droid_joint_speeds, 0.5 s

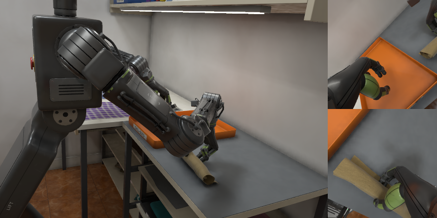R joints 48 18 -55 79 47 -100 45, 450 -91 835, -63 -3 -78, 78 0 -63, 37, tips 15 13 125, 24 65 126, 6 66 126, -10 43 56, -22 42 51. L joints 68 62 -86 127 38 -66 66, 432 200 930, 0 1 -100, -99 16 0, 30, tips 15 -24 124, 24 -69 125, 7 -69 125, -10 -40 66, -21 -39 59. Torso joints 471. Base. Camera -67 -891 1318, 41 86 -30, 91 -41 7

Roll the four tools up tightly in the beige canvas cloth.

[-0.03, 0.02, 0.00, 0.04, -0.01, 0.00, 0.02, 0.77, 0.000, 0.000, 0.000, 0.000, 0.000, 0.000, 0.000, 0.000, 0.000, 0.000, 0.000, 0.000, 0.000, 0.000, 0.000, 0.00, 0.00, 0.00, 0.00, 0.00, 0.00, 0.00, 0.68, 0.000, 0.000, 0.000, 0.000, 0.000, 0.000, 0.000, 0.000, 0.000, 0.000, 0.000, 0.000, 0.000, 0.000, 0.000, 0.000, 0.000, 0.000, 0.000]
